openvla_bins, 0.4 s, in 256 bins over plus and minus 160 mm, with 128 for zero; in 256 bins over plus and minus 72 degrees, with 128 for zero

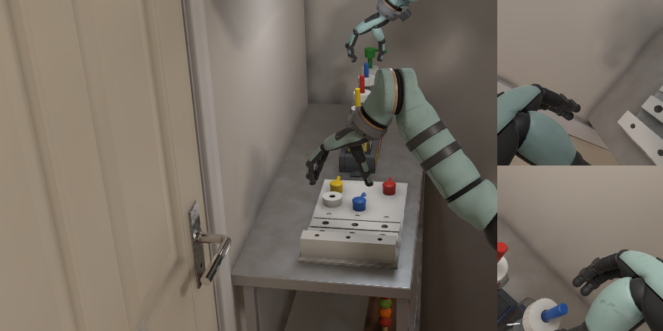R 294 -271 1914, 7 90 44, -97 -4 25, 50, tips 12 8 104, 20 71 105, 5 70 106. L 166 24 1377, 7 90 43, 95 7 -31, 81, tips 13 10 103, 18 -89 104, 3 -89 105. Base. Camera 828, -7 -90 -44

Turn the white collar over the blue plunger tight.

128 132 130 128 128 128 157 128 128 128 128 128 128 128 128 128 128 128 128 128 128 128 255 128 128 128 128 128 128 128 128 128 128 128 128
